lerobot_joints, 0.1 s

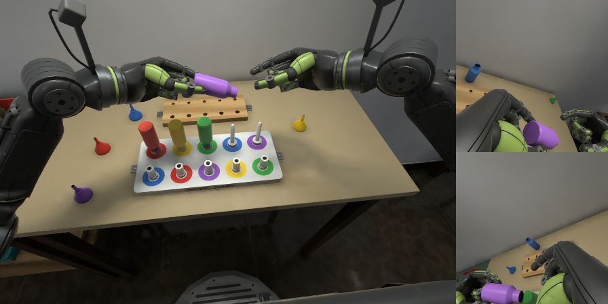R joints 43 55 -26 125 79 -56 93, 456 -106 237, -1 95 -30, 96 -7 -26, 37, tips 15 11 125, 15 83 126, 7 44 71, -10 41 62, -22 40 56. L joints 46 36 -31 121 68 -61 91, 456 9 230, -12 -95 -28, -97 6 21, 17, tips 15 -23 124, 15 -67 125, 6 -43 64, -10 -41 57, -22 -41 52. Torso joints 345. Base. Camera 96 -8 486, 60 -6 -80, -10 -99 0
{"right_j1.pos": 43.2, "right_j2.pos": 54.8, "right_j3.pos": -25.7, "right_j4.pos": 124.7, "right_j5.pos": 79.0, "right_j6.pos": -55.6, "right_j7.pos": 92.5, "right_grip.pos": 38, "right_thumb_x.pos": 15.1, "right_thumb_y.pos": 11.4, "right_thumb_z.pos": 124.6, "right_index_x.pos": 14.6, "right_index_y.pos": 82.6, "right_index_z.pos": 125.6, "right_middle_x.pos": 6.7, "right_middle_y.pos": 43.9, "right_middle_z.pos": 70.8, "right_ring_x.pos": -10.3, "right_ring_y.pos": 40.9, "right_ring_z.pos": 62.2, "right_little_x.pos": -21.5, "right_little_y.pos": 39.6, "right_little_z.pos": 55.8, "left_j1.pos": 46.2, "left_j2.pos": 35.6, "left_j3.pos": -31.4, "left_j4.pos": 121.4, "left_j5.pos": 68.0, "left_j6.pos": -60.5, "left_j7.pos": 91.2, "left_grip.pos": 18, "left_thumb_x.pos": 15.3, "left_thumb_y.pos": -23.3, "left_thumb_z.pos": 124.3, "left_index_x.pos": 15.2, "left_index_y.pos": -67.1, "left_index_z.pos": 125.3, "left_middle_x.pos": 6.3, "left_middle_y.pos": -43.4, "left_middle_z.pos": 64.3, "left_ring_x.pos": -9.6, "left_ring_y.pos": -41.3, "left_ring_z.pos": 57.5, "left_little_x.pos": -21.6, "left_little_y.pos": -40.7, "left_little_z.pos": 52.2, "t1.pos": 345.2, "forward.pos": 0.0, "left.pos": 0.0, "turn_left.pos": 0.0}

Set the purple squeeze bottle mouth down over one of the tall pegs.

{"right_j1.pos": 48.3, "right_j2.pos": 57.6, "right_j3.pos": -26.2, "right_j4.pos": 121.6, "right_j5.pos": 84.8, "right_j6.pos": -62.3, "right_j7.pos": 82.6, "right_grip.pos": 38, "right_thumb_x.pos": 14.9, "right_thumb_y.pos": 11.2, "right_thumb_z.pos": 124.6, "right_index_x.pos": 14.7, "right_index_y.pos": 82.8, "right_index_z.pos": 125.6, "right_middle_x.pos": 6.2, "right_middle_y.pos": 43.9, "right_middle_z.pos": 72.8, "right_ring_x.pos": -10.3, "right_ring_y.pos": 41.1, "right_ring_z.pos": 64.0, "right_little_x.pos": -21.8, "right_little_y.pos": 40.0, "right_little_z.pos": 57.0, "left_j1.pos": 52.3, "left_j2.pos": 33.4, "left_j3.pos": -35.7, "left_j4.pos": 118.3, "left_j5.pos": 68.3, "left_j6.pos": -64.6, "left_j7.pos": 85.7, "left_grip.pos": 2, "left_thumb_x.pos": 16.1, "left_thumb_y.pos": -33.6, "left_thumb_z.pos": 122.2, "left_index_x.pos": 16.1, "left_index_y.pos": -55.9, "left_index_z.pos": 122.7, "left_middle_x.pos": 6.2, "left_middle_y.pos": -43.9, "left_middle_z.pos": 63.3, "left_ring_x.pos": -10.6, "left_ring_y.pos": -42.2, "left_ring_z.pos": 56.6, "left_little_x.pos": -21.4, "left_little_y.pos": -41.2, "left_little_z.pos": 51.6, "t1.pos": 345.2, "forward.pos": -0.1, "left.pos": 0.2, "turn_left.pos": 0.0}
